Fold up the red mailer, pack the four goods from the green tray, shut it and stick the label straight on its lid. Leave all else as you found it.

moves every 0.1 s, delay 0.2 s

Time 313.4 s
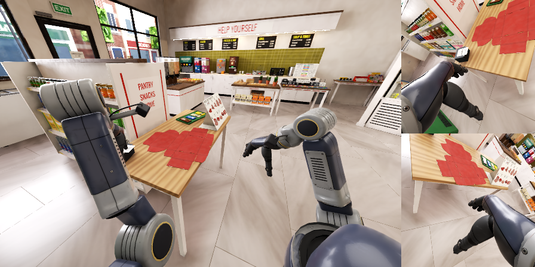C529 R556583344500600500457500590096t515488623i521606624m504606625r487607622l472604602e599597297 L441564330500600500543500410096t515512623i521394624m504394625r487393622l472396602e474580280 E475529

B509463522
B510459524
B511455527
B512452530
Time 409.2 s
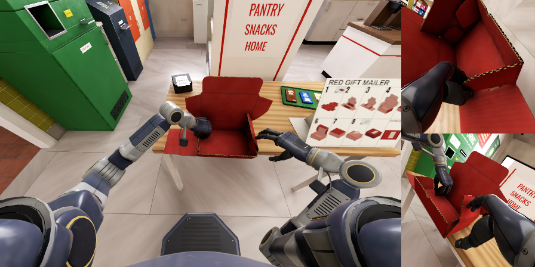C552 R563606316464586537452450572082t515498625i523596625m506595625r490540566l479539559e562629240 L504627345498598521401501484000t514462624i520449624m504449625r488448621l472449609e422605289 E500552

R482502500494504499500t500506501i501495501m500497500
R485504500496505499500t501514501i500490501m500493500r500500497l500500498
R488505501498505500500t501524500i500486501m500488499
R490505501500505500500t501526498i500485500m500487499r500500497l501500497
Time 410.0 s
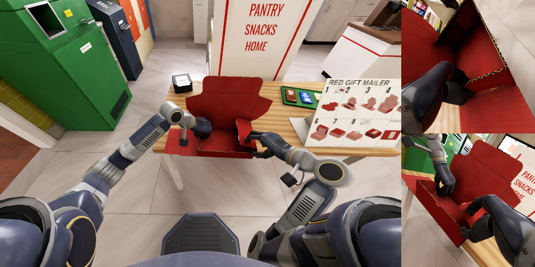C552 R553608317469589533461457581031t516531623i523578626m506577624r490540562l479539556e552629237 L505627345498598521401501484000t514462624i520449624m504449625r488448621l472449609e423605289 E500552

R499504503503495499500t498475504i501508501m500509502l500500503
R500504503503494499500t499482503i501504501m500503502r500500502
R500506504502494499500t498477502i501505500m500503501r500500502l500500502
R501508504500495498500i500499500m500498500r500500502
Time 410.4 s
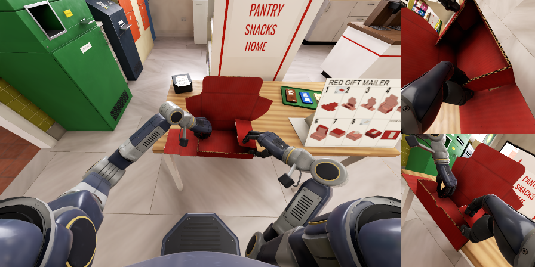C552 R551609318468588536456453576034t517530622i523579626m506579625r490540564l479539558e551629237 L505628345498598521401501484000t514462623i520448624m504449625r488448621l472449609e423605290 E500552

R500509504498497495500t496476502
R500511504495498493500t495476502i500496500m500497500
R501512505492499492500t494474502i500496500
R501514505490501490500t495483503i500496500m500496500
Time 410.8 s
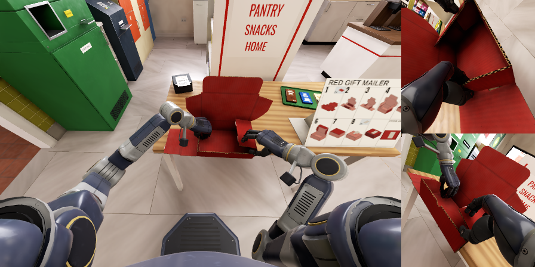C552 R551609319471590532449457575034t519528622i524578625m506577625r490540565l479539560e558629239 L505627345498598521401502484000t514462623i520448624m504449625r488448621l472449609e423605290 E500552

R501514505488503488500t498497501i500498500m500498500
R501512502487504488500t503511498i500496499m500496499r500501498l500500498
R502511501487507490500t504521495i499491498m500491499r500500497
R504512502486509491500t504526493i499488498m499487499l501500497
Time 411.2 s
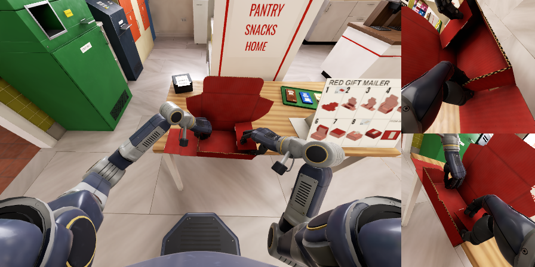C552 R551612320487598518446478581036t513524624i524574625m507576623r490540565l479539559e571628246 L505627345498598521401501484000t514462623i520449624m504449625r488448621l472449609e423605290 E500552

R507514502487511493500t503527490i499488497m499483498r500500497
R509516502488512494500t501522492i499493498m499485499r500500497l501501498
R511517502490508495500t498513496i499496500m499487501l500500498
R513518501492504496500t496506498i500500501m498488501r500500498l500500498
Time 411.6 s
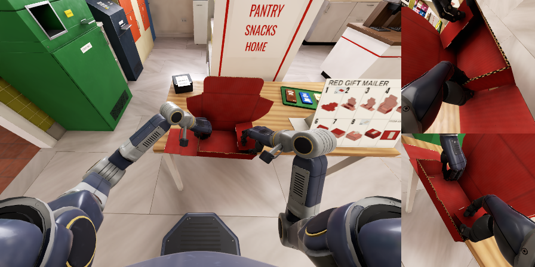C552 R552612321498600507456493590021t520535622i523565623m508577622r491540561l479540556e579625253 L505628345498598521401502484000t514462623i520448624m504448625r488447621l472448609e424605290 E500552

R514519500493500496500t495497501i500504501m498491502r499500500l501500500 L500509500499499502500
R515519500494498496500t494487503i501508502m498495503r499500503l500500502
R516519500495498496500t493477504i501514502m499500503r500500504l500498503e500502492
R517519500495497496500i501511502m498497503r500499503l500499503 L499509501
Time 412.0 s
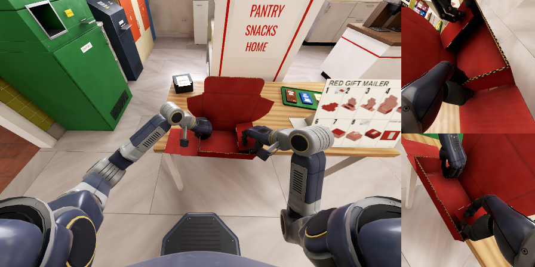C552 R553612321501600506454495589016t522540620i523565623m508578622r490540561l479540555e581624255 L506627345498598521401502483000t514462623i520448624m504448625r488447621l472448609e424605290 E500552

R517520501495497496500t491469503i500518502m498502504r500500502
R516520503495497496500t497482501i499515502m498497504r500500502
R517520505495495495500t499478501i499519502m497500505l500500501
R517520508496493495500t498477501i499508500m497498505
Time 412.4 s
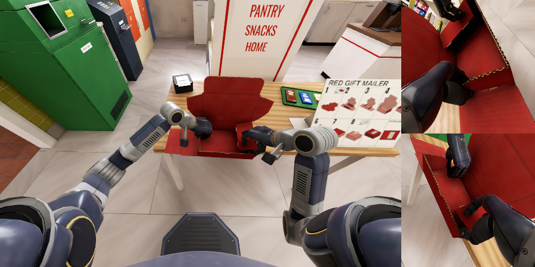C552 R554612320503600509445494584040t515525623i524579625m509581622r490540564l479539558e582624253 L506627345498598521401502483000t514461623i520448624m504448625r488447621l472448609e424605290 E500552

R518520512497490495500t496476501i500497500m496498506r500501501l500501501
R519521514498487494500t496486501i500497500m496499505
R518521516499487494500t495494501i500495500m498501504
R517521517499487496500t494499500i500495500m499500504
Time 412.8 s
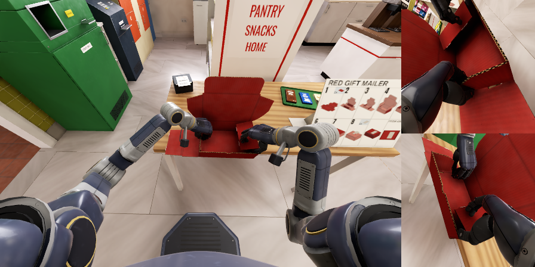C552 R556612324506599514430494571044t521520624i523583626m507574621r490540566l478539559e585623255 L506627345498598521401502484000t515461623i520447624m504448625r488447621l473448610e424605291 E500552

R516521516499487498500
R514520514498488498500t493501500i501491500m500502505
R512520514498488498500t492496501i501490500m500502506
R512520515499487499500i501488500m500502506 Lt501488496
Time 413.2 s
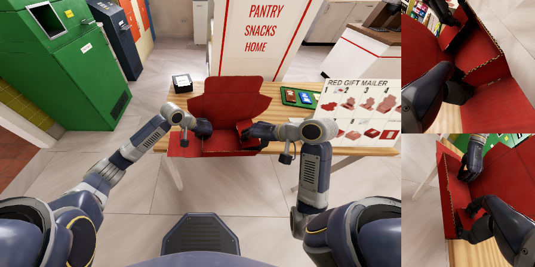C552 R557613328504598520417493555037t524523624i523582625m506569620r490540566l479539560e588621257 L506627345498598521401502484000t515461623i520447624m504448625r487447621l473448610e424605291 E500552

R512521515499486499500i501488500
R512521516499486498500i501488500m500503506
R510521515499485498500i500487499
R510522514500485498500i500489499m501503505
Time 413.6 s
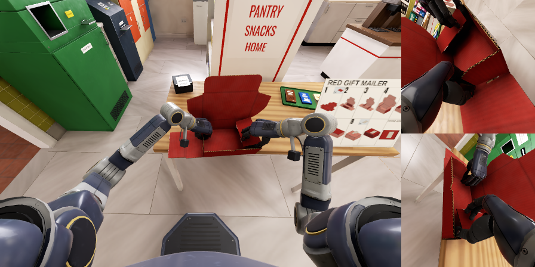C552 R558613331499597524408490537034t530522624i523578626m506565620r490540566l479539560e591619260 L506627345498598521401502484000t515461623i520447624m504448625r487447621l473448609e424605291 E500552

R510523514500486498500i500491499
R509523514500487498500i501486499m501499505 Lt500489497r500502499
R509523513500487497500i501484499m501497505
R509524513500488497500i501483499m501495505e506495503
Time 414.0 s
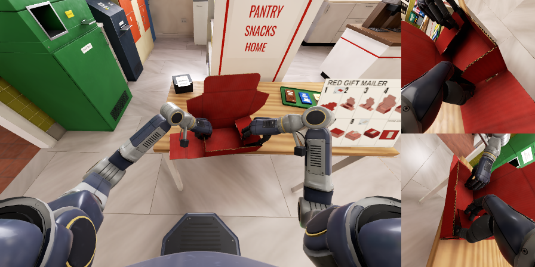C552 R558613334495596526402490520032t533522624i523576627m506563621r490540566l479539560e594616264 L506627345498598521401502484000t515461623i520447624m504448625r487447621l473448609e424605291 E500552

R509526512499490496500t482507500i500491498m500505503
R509527511498492494500t484522496i499486496m500500501r500500498l500500498
R508529510497494493500t487535490i499480493m500494498r500500497
R502503504499501501500t488536487i499475492m500490497l501500497 L502503504499500500500
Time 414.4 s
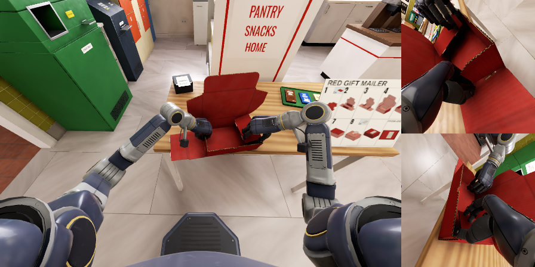C552 R559614336495596528401492508029t533523623i522574627m505561622r490541566l478539559e596614266 L505628345498598521401502484000t515461624i520447624m504448625r487447621l473448609e424605291 E500552

Rt487531489r500500497
Rt494515493i499484495m500493498r500500497l501501498 Lt499489496i500507498
Rt497508497i499489497r500500497l501501498
R500502499t497509497m500497500r500500497l500500498
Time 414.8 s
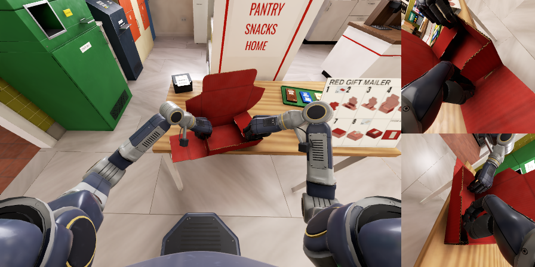C552 R558613334493596527401490510000t521550616i523558622m505551619r490540562l479540556e595614263 L505627343498598520401502484000t515461624i520447624m504448625r487448621l472449609e423605288 E500552

Rt498511496i498487496m500497500r500500497l500500498
Rt495483508i501505503m501510507r500500499l500499500
Rt495488507i501501502m501506506r500500507l500499506
Rt495491506i501499502m501503505l500499506
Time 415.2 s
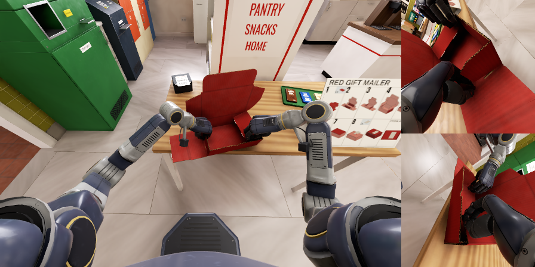C552 R558613334494596527401491509000t520549618i523558624m506550620r490540559l479540554e595613264 L505627344498598520401502484000t514461624i520447625m504448625r487448621l472449609e423605289 E500552

Ri500495500m500497501
Rt497494504i500494500m500495500
R502503503500499499500t497486503i499498499m500503499 L500504499
R502498507500496497500t496484503i499499499m500504499 L500507499
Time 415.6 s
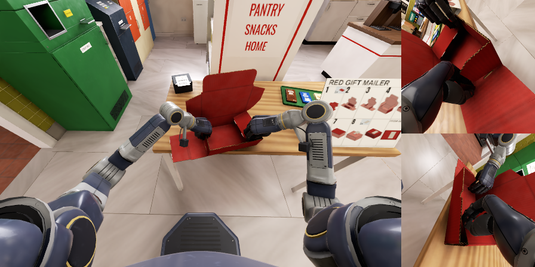C552 R558613334494596527401491509000t518548622i524558626m507553626r490540566l479539560e595613264 L505627344498598521401502484000t514461624i520447625m504448625r487448621l472449609e423605289 E500552

R503494510499493496500t496479504i499502499m500506500 L500510499r500500501
R504491510499492496500t496480504 L499512499
R503491510499493495500t496480502i500505500m500505500 L499514499t502487495i500504498m501504498
R503492510499493496500t497484501e512481515 Lr500502499
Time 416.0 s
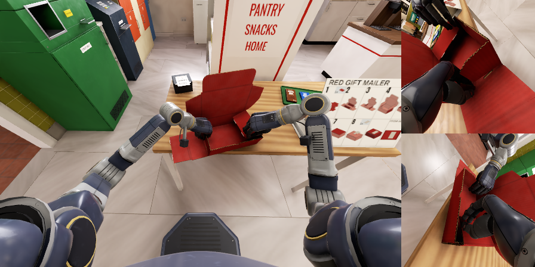C552 R558610337496597526400496500008t515535624i523559625m507559625r490540566l479539560e598608271 L505627344499598521401503483000t514462624i520448625m504449625r487448621l472449609e423606289 E500552

R503493509500493497500t498486500i500505500m500505500e512481512 L498514499
R503495508500495498500e509484509
R502498508500496499500t500496499i500506500m500505500e506488507
R502499508500496500500t502505499i500505500e504492506
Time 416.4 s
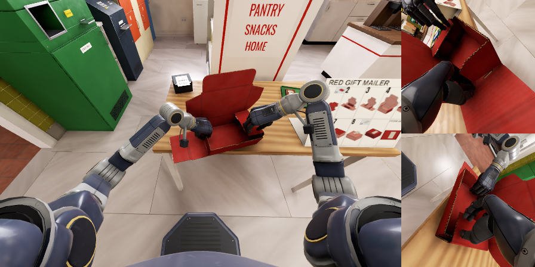C552 R559607341499597525400501490031t513518625i523563625m507564625r490540566l479539560e603600276 L505628344499598521401503483000t514462624i520448624m504449625r487449621l472449609e423606289 E500552

R502500507500496501500i500508500m500505500
R502500507500496501500t502505500i500507500
R503499507500497500500t501499500i500508500m500505500
R502499507500497500500i500506500
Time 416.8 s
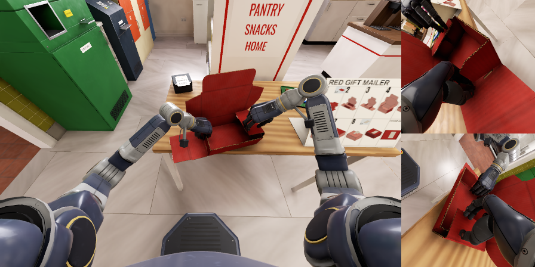C552 R560606344497597524401500484033t514522624i523571625m507569625r490540566l479539560e604597279 L505627344499598521401503483000t514462624i520448624m504449625r487449621l472449609e423606289 E500552

R502500507500496500500t500495500i500507500m500505500
R502500507500496500500t500497500
R502500507500497500500t500495500i500506500m500505500
R502500508500497500500
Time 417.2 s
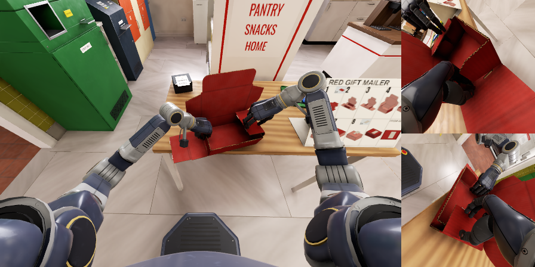C552 R561606347495597524402500479043t515519624i523579625m507575625r490540566l479539560e603595282 L505627344499598521401503483000t514462624i520448624m504449625r487449621l472449609e423606289 E500552

R502503508500497502500t500495500i500505500m500505500
R501507507499498506500
R500512508498499510500t500495500i500504500m500505500
R499518509498500514500i500502500
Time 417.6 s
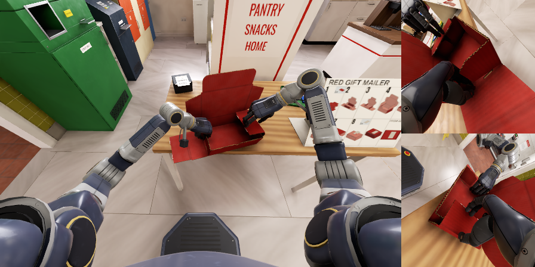C552 R562607350490597523403496475054t515514624i524585625m507580625r490540566l479539560e603594284 L505627344499598521401503484000t514461624i520448624m504449625r487449621l472449609e423606289 E500552

R499518507498500514500i500499500
R500512504i500496500
Ri500496500
R499501500500501500500i500495500m499499500
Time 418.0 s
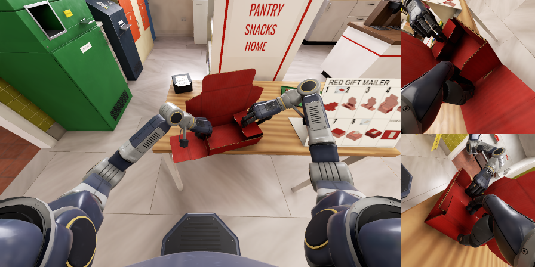C552 R561613353473594520406478474060t515510624i524588625m507584625r490540566l479539560e600597284 L505627344499598521401503483000t514462624i520448624m504449625r487449621l472449609e423606289 E500552

hold
Ri500495501
R500502501500500500500t500501500i499498500
R500504502499499503500t501508500i499495501m500497500r500500499l500500499
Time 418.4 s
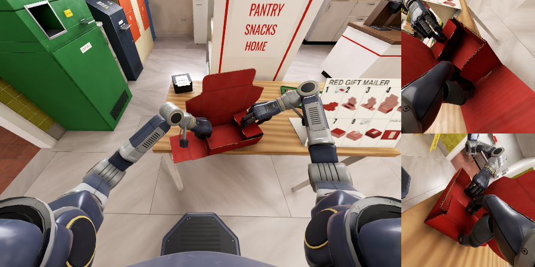C552 R561613353473594520406478475059t515510624i524586625m506583625r490540566l479539560e600597283 L505627344499598521401503484000t514461624i520448624m504449625r487449621l472449609e423606289 E500552

R500507503498498505500t501517499i499490500m500493499r500500497l500500497
R500508504499498504500t502527495i499484499m500487497l501500497
R500508504499499503500r500500497
R500509503t500516497m500489498r500500497l501501498
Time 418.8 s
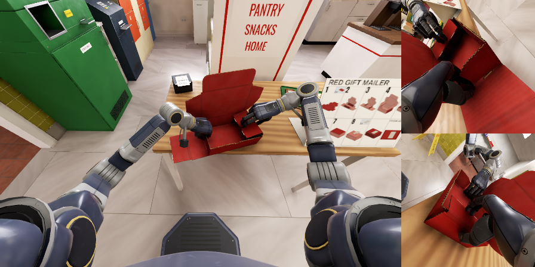C552 R561614354466593518408472473048t516519624i524584626m506580625r491540564l479539557e599597285 L505627344499598521401503483000t514461624i520448624m504449625r487449621l472449609e423606289 E500552

R497507502500499499500t501514497i500491499m500493500l500500498
R496507501501499496500t501513498i500491499m500493500r499500497l500501498
R497507501501500495500t501514497i499491499m500492499r499501498l500501498
R498509501501500495500t501515497m500493499
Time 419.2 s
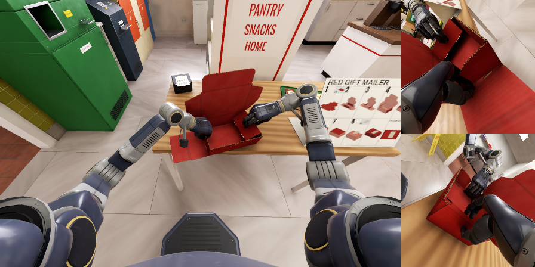C552 R562616355467593518408473473029t516527623i524573625m506570623r490540561l479539555e599597285 L505627344499598521401503483000t514462624i520448624m504449625r487450621l472449609e423606289 E500552

R499510502501500494500
R500511502501500493500r500501499
R501512502501500493500
R501513503501500493500t500509498i500494499m500495500e503499498
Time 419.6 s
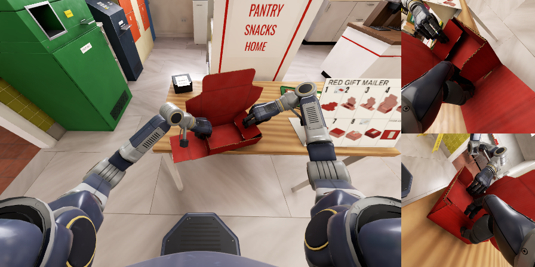C552 R562616355473594520406480472029t516528623i523573625m506571623r490541559l479541554e599597285 L505627345499598522401503483000t514461624i520448624m504449625r487450621l472449609e423606289 E500552

R502514503501500492500t500503499i500497499m500498501r500500501l500500501
R503514503501501492500t499499500i500498500m500500502r500500502
R504515503501501491500l500499502
R504516503501501491500r500499502
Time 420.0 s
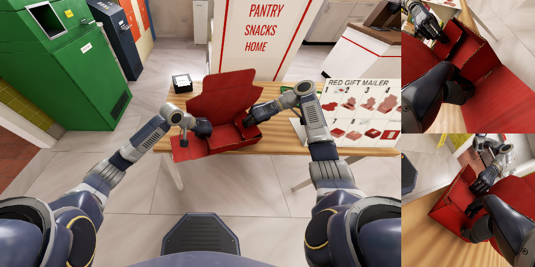C552 R563616355480595523405487471032t516528623i523576625m506573624r490541560l478541554e601596285 L506627345500598522401503484000t514461623i520447624m504449625r487449621l472449609e423606289 E500552

R504516503501501491500m501495500l501499502
R504518503500501491500
R504519503500501492500t500501500r500500501
R504517503500501493500
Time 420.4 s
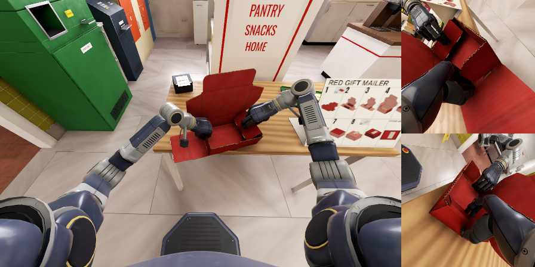C552 R563617356487596525404495471036t516526623i523579625m506576624r490540562l479539556e601595285 L506627345500598522401504484000t514461623i520447624m504448625r487449621l472449609e424606289 E500552

R505515503500501493500
R506513504
R506512504
R506511503
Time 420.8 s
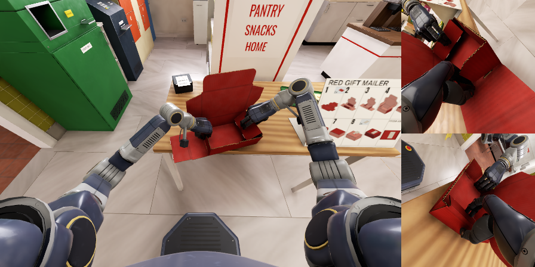C552 R563617356490596526404498471038t516525624i523580626m506577624r490541562l479539557e601595285 L506627345500598522401504484000t514461623i520447624m504448625r487449621l472449609e424606289 E500552

R506511503
hold
hold
R506511503
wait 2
R504508502
R503505501
R501503500
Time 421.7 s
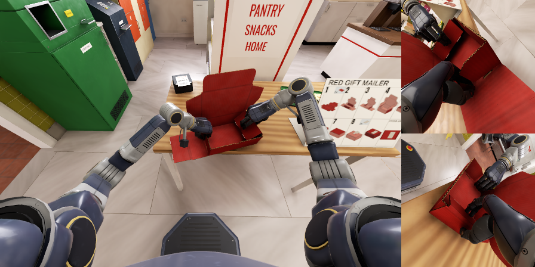C552 R563617355491596525404499471038t516526624i523580626m506577625r490541562l479539557e601595285 L506627345500598522401504484000t514461623i520447624m504448625r487449621l472449609e423606289 E500552

R500501499
R501501499t499500500i500494500m500496500r500500501
Rt499497500i501497500m500499500r500500502l500500502
Rt499494500i501499500m500501500
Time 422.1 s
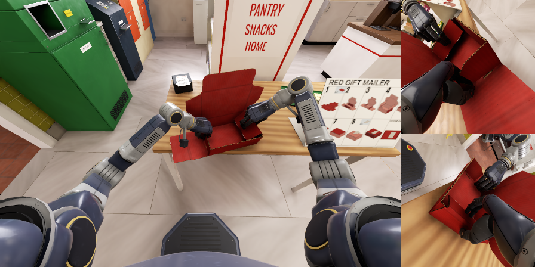C552 R562616355493597525404500472038t516524624i523578626m506575625r490541562l479539557e601595285 L506627344500598521401503484000t514461624i520447624m504448625r487449621l472449609e423606289 E500552

Rt500494500r500500502
Ri501498499r500500502l500500502
Rt500496500i501499499m500503500l500500501
Rt500497500
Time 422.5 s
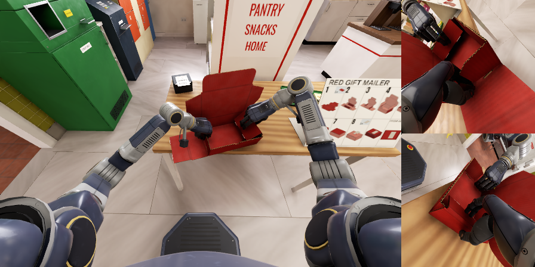C552 R562616354494597525404501472045t515518624i523579626m506577625r490541565l479539559e601595285 L505627344499598521401503484000t514461624i520447624m504449625r487449621l472449609e423606289 E500552

R501501500499500501500t500495500i500501500m501506500
R501498499497500507500i500501500m500503500
R501495498495501512500t500496500i500502500m500503500
R502495495494506511500t500496500i500503500m500502500
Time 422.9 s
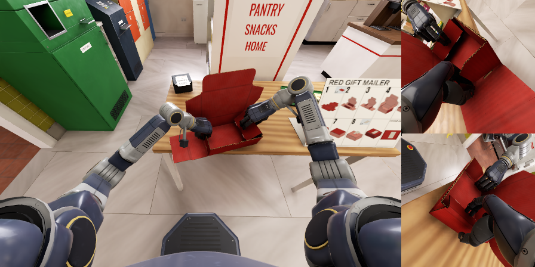C552 R562616354492597524404499472052t515514624i524581625m506581625r490541566l478539560e601595285 L505627344499598521401503484000t514461624i520447624m504449625r487449621l472449609e423606289 E500552

R503496492494512508500t500496500i500504500m500503500
R504497489495516505500t500496500i500505500m500504500
R504497488495517502500t500497500i500505500
R504498488495518502500t500496500i500506500m500505500e503512479
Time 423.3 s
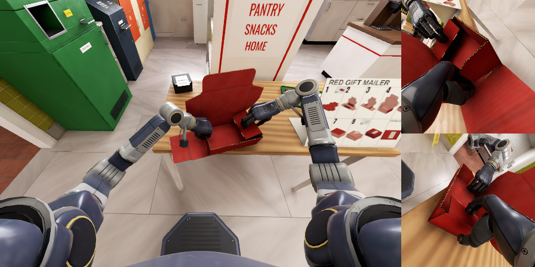C552 R563614351480596518403482485060t515509624i524585625m506584625r490541566l478539560e601600280 L505627344499598521401503484000t514461624i520448624m504449625r487449621l472449609e423606288 E500552

R504498488495518502500t500496500i500502500m500504500
R504498487495518502500t500495500i500503500m500506500
R504499487494518502500t500496500m500505500
R503499486494517503500t500495500i500503500m500506500
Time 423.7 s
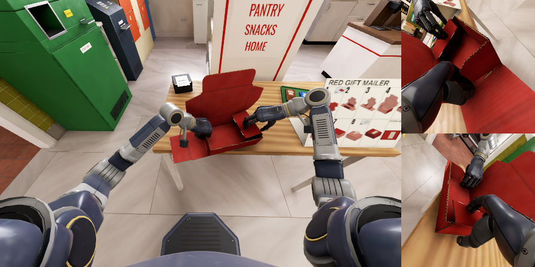C552 R565613346481597516403479514071t515505624i524591625m506590625r490541566l478539560e601606270 L505628344499598521401503484000t514461624i520448624m504449625r487449621l472449609e423606288 E500552

R502499484494516504500i500503500m500505499
R500499485494515505500t500497500i500503500
R499500488495514504500t500501500i500499500m500497500
R498500492497511503500t501506501i500496501m500497501
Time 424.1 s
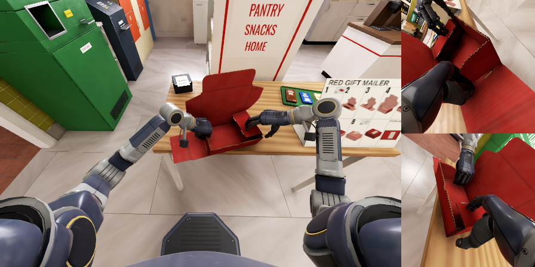C552 R566612339480597513412476540082t515499624i524594625m506598625r490541566l478539560e598612262 L505628344499598521401503484000t514461624i520448624m504449625r487449621l472449609e423606289 E500552

R497500495499509503500t501514501i500492501m500493501r500500498l501500498
R497501497499507503500t501524500i499488501m500488500r500500497l501500497
R496501498500506502500t501524498i499488500m500487499
R496501499500506502500t502527494i499484498m500482498r500500497l501500497
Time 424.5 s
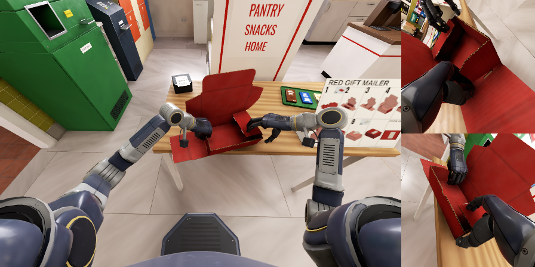C552 R565612336476596513421473555069t515508625i524589626m506595625r490541565l479539558e594616258 L505628344499598521401503484000t514461624i520448624m504449625r487449621l472449609e423606289 E500552

R496501500500505502500t501520495i500487498m500485498l500500498
R496501501501504502500t500506498i500495499m500492499r500500499l500500499
R496501501501502502500t498489502i501504500m500499501r500500502l500500502
R497501501501500502500t498478503i501510501m500505502l500500504
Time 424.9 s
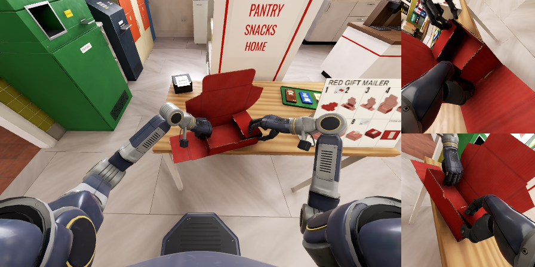C552 R563612336474595515427471561024t517535621i523571625m506577624r490540562l479539555e591619255 L505628344499598521401503483000t514461624i520448624m504449625r487449621l472449609e423606289 E500552

R498501502501498502500t498483503i501505501m500502502
R498501503501497502500t499489501i500503500m500501501r500500502
R498501503501496501500t500500501i500497500m500496500r500500502l500500501
R499501503501495501500t500508500i500498500m500499500
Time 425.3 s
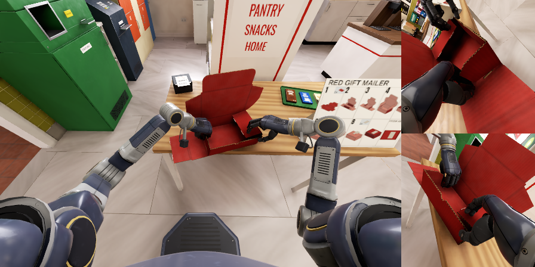C552 R562612336471594517427467560048t515516624i524579626m506579625r490540564l479539559e590619255 L505628344499598521401503483000t514461624i520448624m504449625r487449621l472449609e423606289 E500552

R499501503501495502500t500514498i500496499m500497499r500500499l500500498e506496503
R499501503501496501500t501519496i499494499m500495498r500500497
R499501501t501512497i499496499m500496499l501500497
R499501500500500500500t500506499i500498500r500500497l501501497
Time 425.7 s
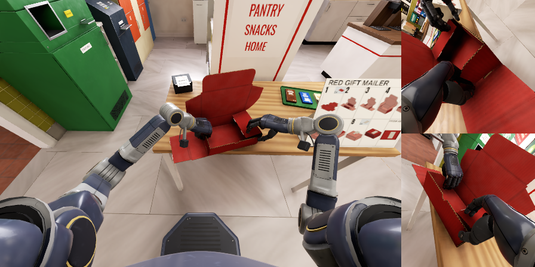C552 R562612337468593516424464555038t515522624i524575625m506577625r490540565l478539558e592618256 L505628344499598521401503483000t514461624i520448624m504449625r487449621l472449609e423606289 E500552

Rt499500501r500500497
Rt499498501i501501501m500499501l500500498
R499500501499500499500l500500498
R499502501497502494500t499497501m500500501r499500500l501500500
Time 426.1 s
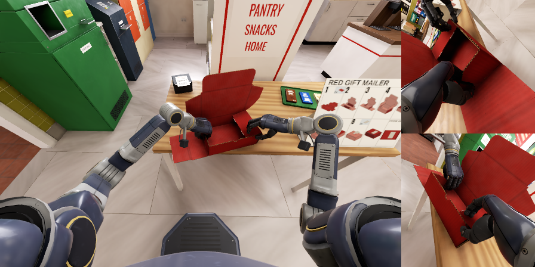C552 R562612337468593516424464554029t516529623i523572625m507574624r491540561l479540555e592618256 L505628344499598521401503483000t514461624i520448624m504449625r487449621l472449609e423606289 E500552

R499505501495504488500t499495501r499500503l500500503
R499505501494505486500t499493501i500501500r500500504
R500505502494506486500t499496500i500499500m500498500r500499503
R501505502493508488500r500500502l500500502
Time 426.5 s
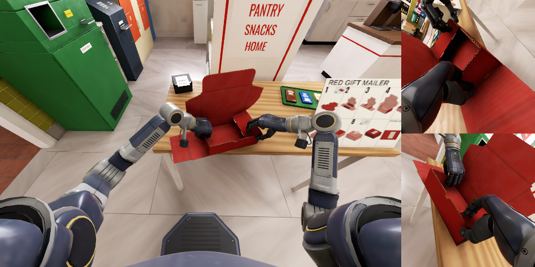C552 R562614337480597512423476559034t516524624i524573625m507574625r490540562l479540556e595616259 L505628344499598521401503483000t514461624i520448624m504449625r487449621l472449609e423606289 E500552

R502505502493510490500i500497500m500496500r500500503l500499503
R503505503494512492500t500509499r500501501l500499501
R503504503494512493500t501517497i499494499m499492498r500501498l501500498
R504503502496508496500t502523494i499490498m498488497r500500497
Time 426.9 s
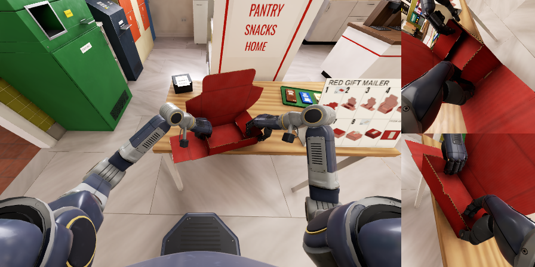C552 R563616338497600504429495570036t515521624i524571625m507574625r490540566l478539559e597613262 L505628344499598521401503484000t514461624i520447624m504449625r487449621l472449609e423606289 E500552

Rt501516496i499494499m499490497r500500497l501501497
Rt500508498i500497499r500500497l501501498
Rt500502500i500501500m500496499l500500498
Rt500501500i500501501m499497500r500500498l500500498
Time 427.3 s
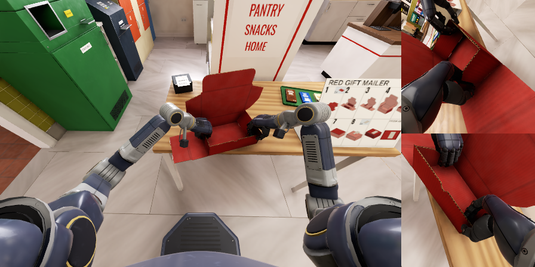C552 R564617338502600499435502576016t516535622i523563624m507568624r490540562l479540556e597612263 L505628344499598521401503483000t514461624i520447624m504449625r487449621l472449609e423606289 E500552

R501500501501498499500t500498500i500503501m499499500r499500500l501500500
R503501502502495499500t499493501i501505501m499502500r500500502l500500502
R504501502502494499500t499485502i501511501m500508501r500499503
R505501502502494499500t499490501i501506500m500504501r500499503
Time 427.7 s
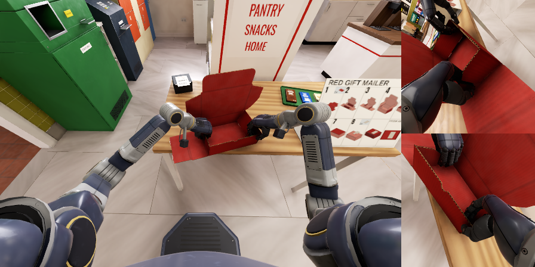C552 R564617338503600500433502575018t516533623i523565625m507568624r490540561l479540555e597612263 L505628344499598521401503483000t514461624i520447624m504449625r487449621l472449609e423606289 E500552

R504501501502493499500t500488501i500509500m499510501r500500502l500500502
R504500501502493499500t500496500i500502500m499505501r500500502
R504500502502493498500t500492500i500508500m499511500l500500502
R504501503502493498500t500497500i500503500m499505500r500500502
